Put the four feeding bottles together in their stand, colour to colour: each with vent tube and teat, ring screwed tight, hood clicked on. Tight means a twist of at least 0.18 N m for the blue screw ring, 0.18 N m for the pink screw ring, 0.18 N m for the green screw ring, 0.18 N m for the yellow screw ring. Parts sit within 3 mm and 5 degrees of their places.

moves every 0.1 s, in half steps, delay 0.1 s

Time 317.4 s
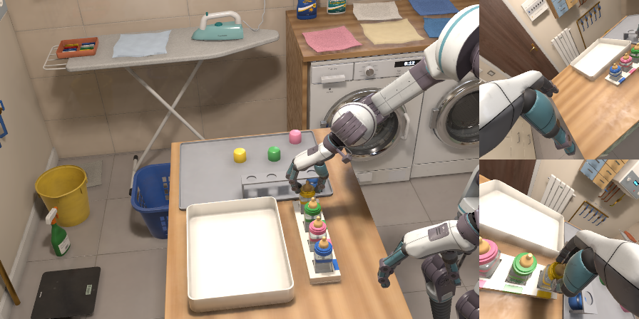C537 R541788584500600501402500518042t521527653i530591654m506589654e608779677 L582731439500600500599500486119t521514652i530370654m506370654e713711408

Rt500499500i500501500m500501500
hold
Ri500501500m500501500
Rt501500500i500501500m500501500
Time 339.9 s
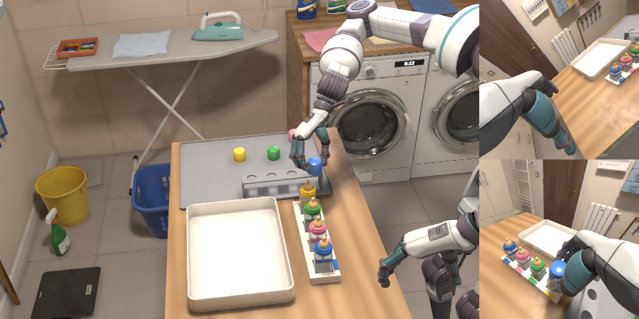C537 R547767587515591462406501465040t522527653i534588654m508588654e607708727 L582731439500600500599500486119t521514652i530370654m506370654e713711408

R498500383499480502500
R497498385499480502500
R497498385500480500500
R497500385500482500500
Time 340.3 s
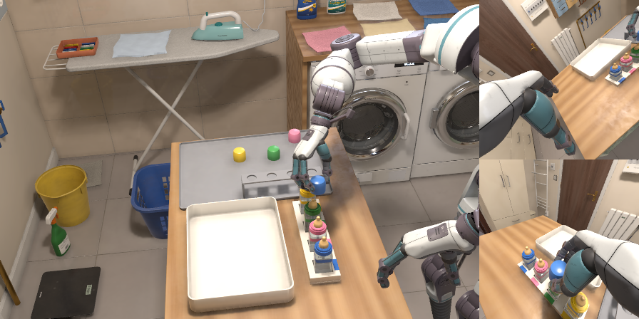C537 R546767560521591465414501449040t522527653i534588654m508588654e588736702 L582730439500600500599500486119t521514652i530370654m506370654e713711408

R497502385499482502500
R497500385499480502500
R497502385499480502500
R497508392500482500500e453524394
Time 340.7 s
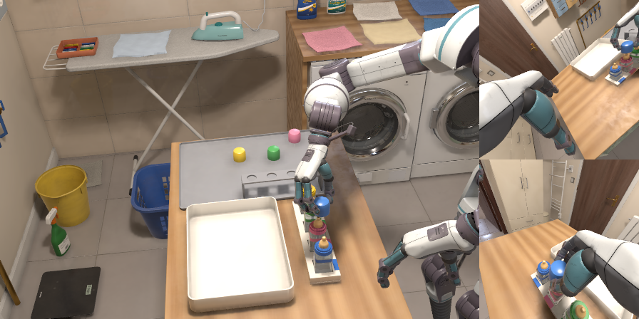C537 R545767535526591469422501437040t522527653i534588654m508588654e576747679 L582731439500600500599500486119t521514652i530370654m506370654e713711408

R499530414500486500500
R497548441499490502500
R499558474
R500552496
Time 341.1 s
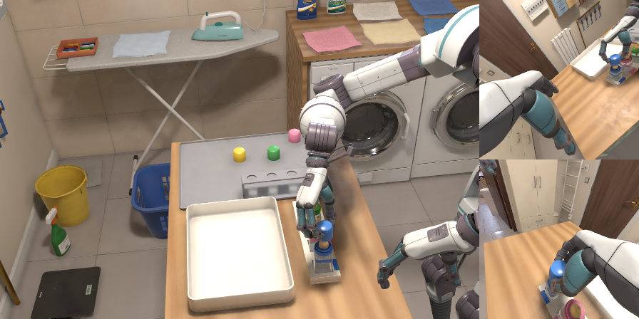C537 R545776521529592472428501431040t522527653i534588654m508588654e572752666 L582731439500600500599500486119t521514652i530370654m506370654e713711408

R499532504
hold
hold
R500502500
